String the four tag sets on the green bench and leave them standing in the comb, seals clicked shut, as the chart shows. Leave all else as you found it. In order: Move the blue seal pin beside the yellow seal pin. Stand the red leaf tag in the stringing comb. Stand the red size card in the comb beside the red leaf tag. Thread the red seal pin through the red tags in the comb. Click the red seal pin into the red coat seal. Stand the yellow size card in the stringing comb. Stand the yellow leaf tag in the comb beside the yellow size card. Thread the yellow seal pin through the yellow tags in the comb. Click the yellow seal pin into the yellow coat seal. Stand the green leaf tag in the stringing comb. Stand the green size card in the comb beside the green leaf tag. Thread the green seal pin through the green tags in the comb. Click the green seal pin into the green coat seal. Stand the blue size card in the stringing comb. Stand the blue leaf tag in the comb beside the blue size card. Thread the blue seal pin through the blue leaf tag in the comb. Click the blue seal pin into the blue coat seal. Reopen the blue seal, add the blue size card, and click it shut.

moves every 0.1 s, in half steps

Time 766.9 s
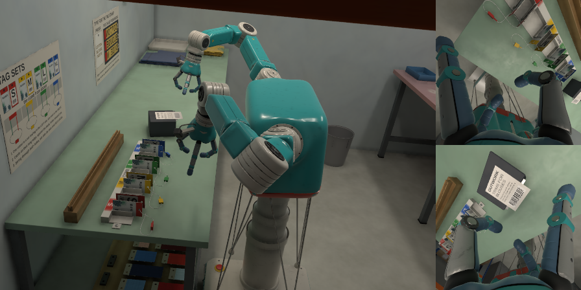C528 R477647648479596484598521495030t500478611i592500612m500522611r404500609e536600710 L494646509480596518402479504031t500522612i596500609m500478611r408500612e531607434

hold
hold
hold
hold
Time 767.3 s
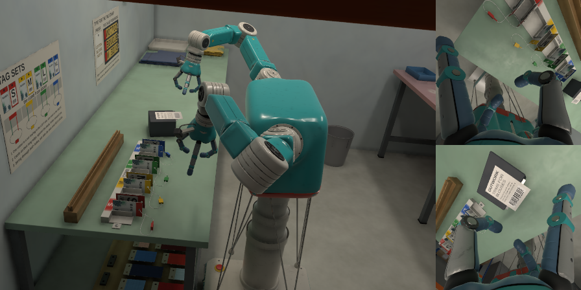C528 R477647648479596484598521495030t500478611i592500612m500522611r404500609e536600710 L494646509480596518402479504031t500522612i596500609m500478611r408500612e531607434

hold
hold
hold
hold
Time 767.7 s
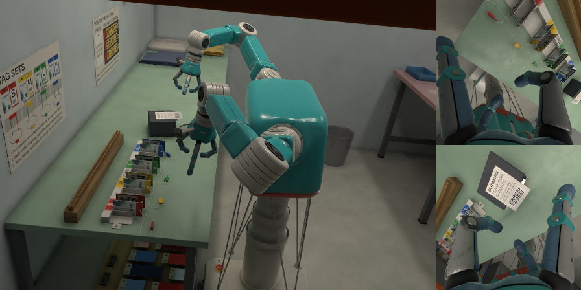C528 R477647648479596484598521495030t500478611i592500612m500522611r404500609e536600710 L494646509480596518402479504031t500522612i596500609m500478611r408500612e531607434

done
